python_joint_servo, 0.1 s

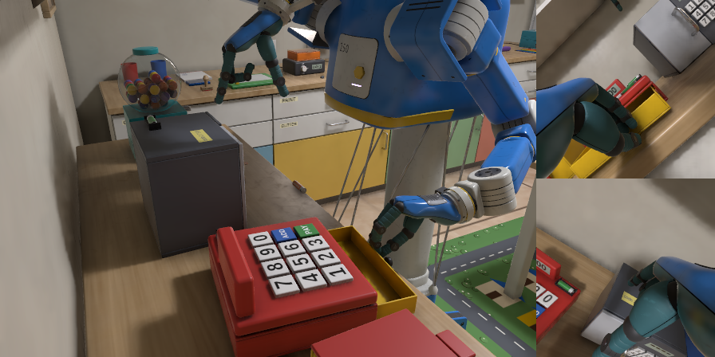R joints 107 19 -72 100 68 -91 112, 459 189 280, 1 18 -98, 100 -9 0, 71, tips 15 -13 123, 16 105 124, 6 43 74. L joints -51 6 27 131 99 -38 -75, 298 370 28, 64 -7 -77, -76 10 -64, 8, tips 15 -33 124, 21 -56 126, 4 -56 125. Torso joints 540. Camera 711 855 451, -35 -83 -42, -92 40 -2
right.servo_j([1.864, 0.333, -1.262, 1.749, 1.195, -1.590, 1.961])
right.gripper.move(0.071)
right.move_thumb(0.015, -0.013, 0.123)
right.move_index(0.016, 0.105, 0.124)
right.move_middle(0.006, 0.043, 0.074)
left.servo_j([-0.895, 0.104, 0.464, 2.292, 1.727, -0.655, -1.301])
left.gripper.move(0.008)
left.move_thumb(0.015, -0.033, 0.124)
left.move_index(0.021, -0.056, 0.126)
left.move_middle(0.004, -0.056, 0.125)
torso.move(0.540)

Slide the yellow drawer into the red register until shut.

right.move_index(0.015, 0.105, 0.124)
right.move_middle(0.007, 0.043, 0.074)
left.servo_j([-0.832, 0.215, 0.383, 2.283, 1.601, -0.528, -1.154])
left.gripper.move(0.005)
left.move_thumb(0.015, -0.035, 0.123)
left.move_index(0.021, -0.055, 0.125)
left.move_middle(0.004, -0.055, 0.125)
